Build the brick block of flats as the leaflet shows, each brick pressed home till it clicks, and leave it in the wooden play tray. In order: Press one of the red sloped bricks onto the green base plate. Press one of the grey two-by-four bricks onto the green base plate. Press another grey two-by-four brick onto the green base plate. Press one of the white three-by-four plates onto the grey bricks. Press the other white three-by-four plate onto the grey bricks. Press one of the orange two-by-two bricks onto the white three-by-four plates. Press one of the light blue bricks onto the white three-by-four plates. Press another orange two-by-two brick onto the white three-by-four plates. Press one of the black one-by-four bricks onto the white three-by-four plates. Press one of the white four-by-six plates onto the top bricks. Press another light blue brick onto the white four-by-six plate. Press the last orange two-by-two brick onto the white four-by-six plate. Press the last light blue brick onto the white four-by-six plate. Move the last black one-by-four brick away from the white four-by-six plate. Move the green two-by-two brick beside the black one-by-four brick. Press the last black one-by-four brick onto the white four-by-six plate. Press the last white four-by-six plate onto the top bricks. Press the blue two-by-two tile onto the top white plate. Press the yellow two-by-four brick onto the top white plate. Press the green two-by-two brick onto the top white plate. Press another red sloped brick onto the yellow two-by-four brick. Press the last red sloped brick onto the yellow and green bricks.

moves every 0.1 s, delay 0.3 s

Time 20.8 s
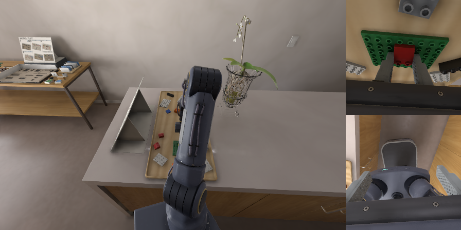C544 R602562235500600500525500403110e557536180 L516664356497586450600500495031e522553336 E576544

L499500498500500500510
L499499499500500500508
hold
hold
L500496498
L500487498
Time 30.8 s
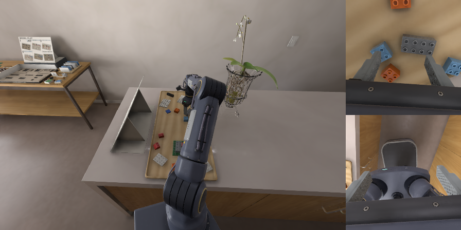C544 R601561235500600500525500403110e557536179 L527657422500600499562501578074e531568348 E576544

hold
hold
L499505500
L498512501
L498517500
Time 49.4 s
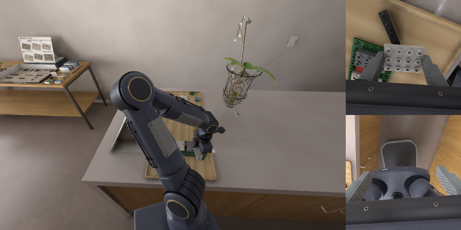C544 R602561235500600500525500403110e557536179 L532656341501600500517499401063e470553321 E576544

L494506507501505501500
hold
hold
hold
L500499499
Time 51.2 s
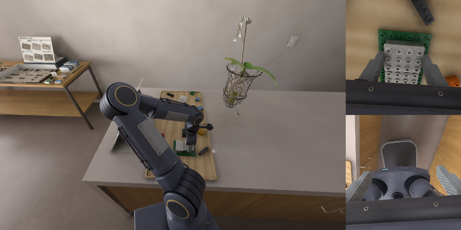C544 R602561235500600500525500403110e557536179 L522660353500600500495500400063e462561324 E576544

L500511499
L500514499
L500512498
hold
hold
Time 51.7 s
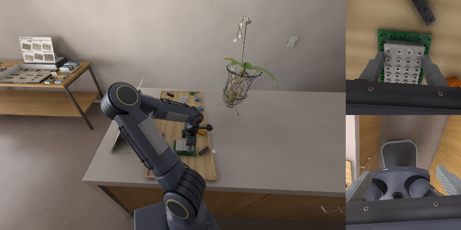C544 R602562235500600500525500403110e557536180 L522662354500600500495500400063e463561326 E576544

L500506499
L500500499499500499510
L500499499499500499507
hold
hold
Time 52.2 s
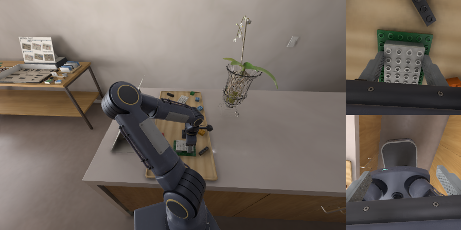C544 R602562235500600500525500403110e557536180 L522662354500600501495501400063e463561326 E576544

hold
hold
hold
hold
L499498499
L499494499
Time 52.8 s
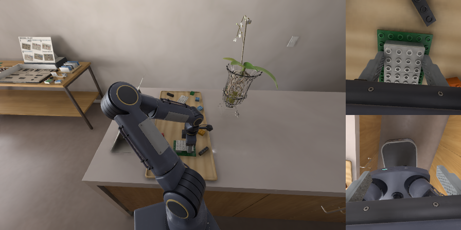C544 R602561235500600500525500403110e557536180 L522662353500600500495500400070e462561325 E576544

L500489500
L503483510500498500500
L506481523500496500500
L510486536500495500500e511504517
L512492545500493500472e514510527
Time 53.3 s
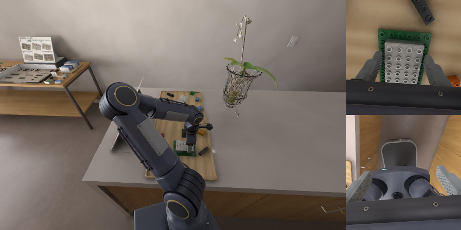C544 R602561235500600500525500403110e557536180 L522660353500600500495500400070e462561324 E576544

L513497549500493500500e516515531
L513500549501493500500e517518532
L513502548501492500500e516521531
L512504548501492500500
L511506545501493500500
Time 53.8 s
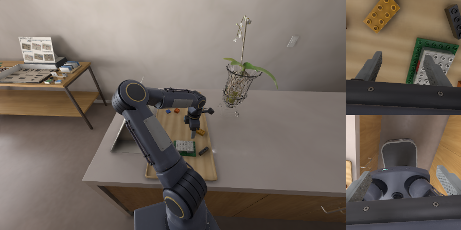C544 R602562235500600500525500403110e557536179 L527654371500600499504499400070e468564334 E576544

L510506540501494500500
L508505531501495500500
L505505520501497500500
L502503510
hold
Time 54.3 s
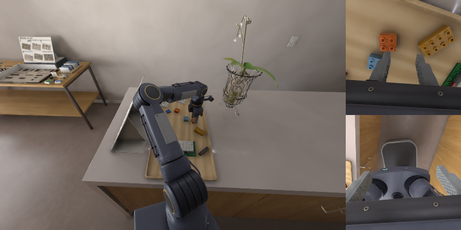C544 R602562235500600500525500403110e557536179 L533656398500600499518499402042e477577350 E576544

hold
hold
hold
hold
L499505499
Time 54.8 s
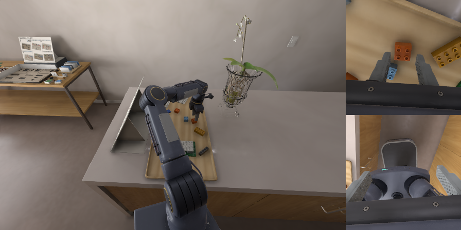C544 R602562234500600500525500403110e557536179 L535658406500600500521499402042e480581353 E576544

L498512499500499500500
L498517499
L499517499
L500512499
L499505499
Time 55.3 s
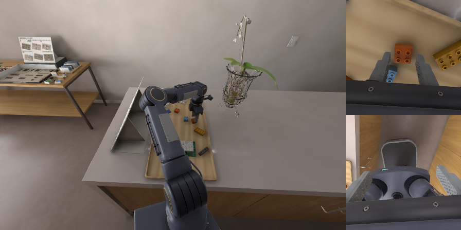C544 R602562235500600500525500403110e557536179 L535662406500600500522500403042e480582354 E576544

L499501499
hold
L499499499500500500460
L499499499500500500460
L499499498501500500460
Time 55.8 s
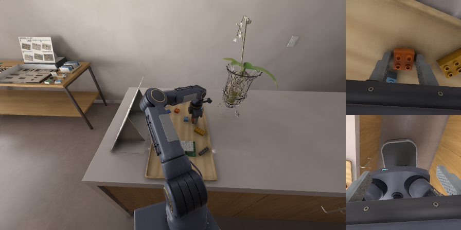C544 R602562234500600500525500403110e557536179 L535667406500600500522500403042e480585355 E576544

hold
L500499499500500500469
hold
hold
hold
hold
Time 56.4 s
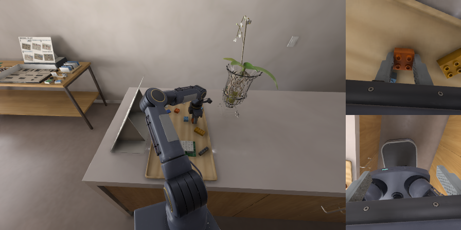C544 R602562235500600500525500403110e557536179 L535667406500600500522500403031e480585355 E576544

hold
L499497499
L499486499
L499475496
L496475483500502500500
L493481469500504500500
L490486457500506500500
L489489449500507500500
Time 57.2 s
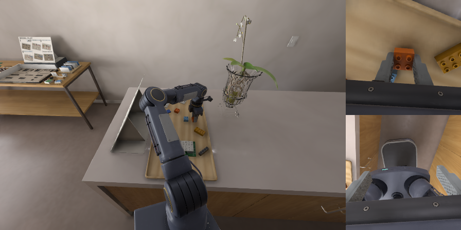C544 R602562234500600500525500403110e557536179 L535662405500600500522500403031e480582354 E576544

L488491446500508500500
L488493446499508500500
L489495447499507499500
L489496446499507499500
L489498448499507500500e485488469
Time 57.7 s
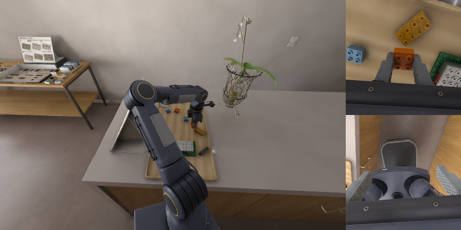C544 R602562235500600500525500403110e557536179 L530654382500600501511501401031e471567339 E576544

L490500453499507500500e484495475
L492504466499505500500e487499484
L495506478500503500500e493500493
L498504489
hold
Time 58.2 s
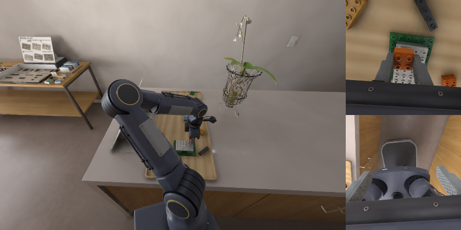C544 R602561235500600500525500403110e557536180 L525653355500600500497500400031e464558322 E576544

hold
hold
L500503499
L500507499
L500507499
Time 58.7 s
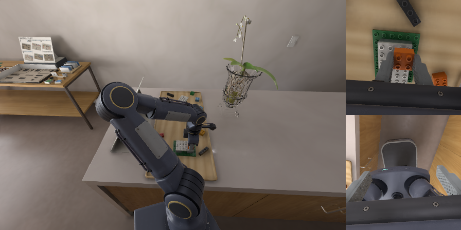C544 R602562235500600500525500403110e557536179 L524655349500600500495500400031e462558320 E576544

L500506499
L500508499
L500511499
L500510499
hold
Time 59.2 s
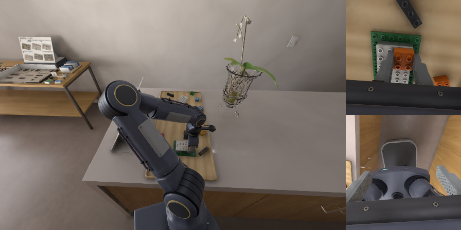C544 R602562235500600500525500403110e557536179 L524658349500600500495500400031e463558322 E576544

hold
hold
L499504499
L499500499500500500510
L500499499500500500508
hold
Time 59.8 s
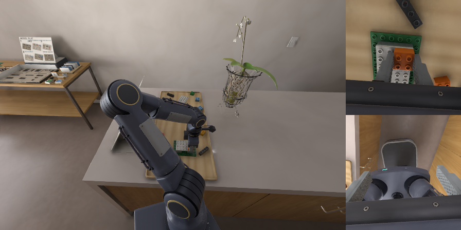C544 R602562235500600500525500403110e557536180 L524659350500600500495500400031e465558323 E576544

hold
hold
hold
L499498499
L499488499
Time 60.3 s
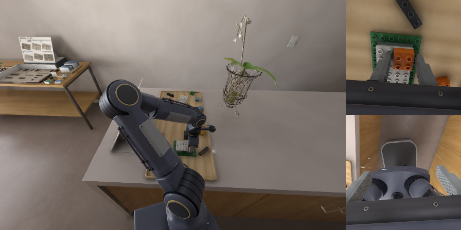C544 R602561235500600500525500403110e557536180 L524659349500600500495500400038e464558322 E576544

L500478502500499499500
L505479516500496497500
L510486532500493495500e503505511
L515493545500490493500e506510521
L517497553500487491500e507514526
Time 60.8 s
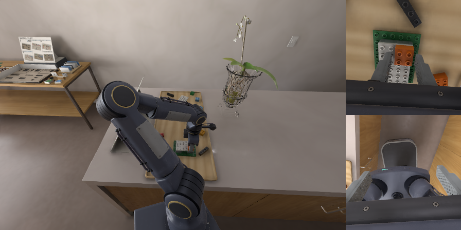C544 R602562235500600500525500403110e557536179 L524655349500600500495500400039e462557319 E576544

L517500556501485490500e506517527
L517501556502485490500e505520528
L518501557503484490500e506523528
L518502558504484490500
L518503559505485490500
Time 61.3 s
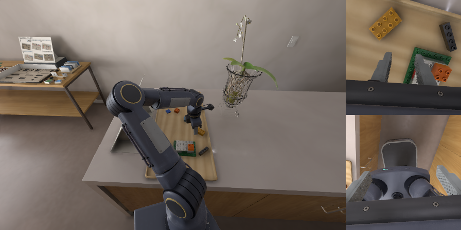C544 R602561235500600500525500403110e557536179 L531650375514599502516499401039e465563330 E576544

L517503558505485490500
L517504557505484490500
L516504556506485491500
L515505554507486492500
L513505549506487493500
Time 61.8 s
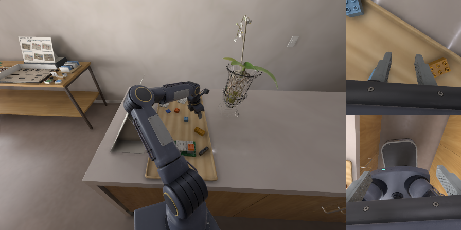C544 R602561235500600500525500403110e557536179 L541652407531594514544499410039e470577345 E576544

L510506538505490495500
L507506525504494497500
L503503511502497498500
hold
hold
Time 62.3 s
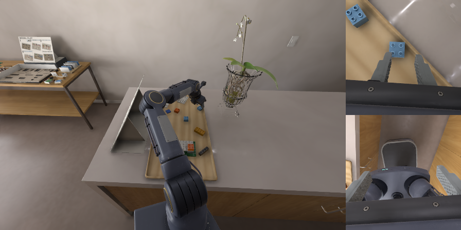C544 R602561234500600500525500403110e557536179 L548655433537588529563499422039e479589356 E576544

hold
hold
hold
L499498499
L498498499
hold
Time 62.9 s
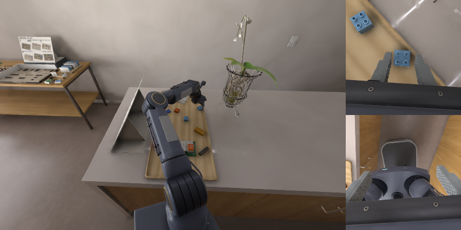C544 R602561234500600500525500403110e557536179 L550657438538587533566500425039e480591357 E576544

hold
hold
L499505499
L499512499
L499517499
L500517498
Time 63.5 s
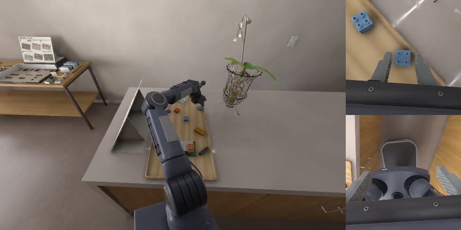C544 R602561234500600500525500403110e557536179 L549657438538586533566500425039e480591357 E576544

L500512498
L499506499500500500462
hold
hold
hold
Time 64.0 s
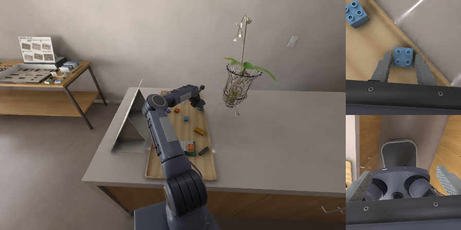C544 R602561234500600500525500403110e557536179 L549665438538587533566499425039e480595359 E576544

hold
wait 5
L500497499
L500486499
L498475496
L493472483501503500500
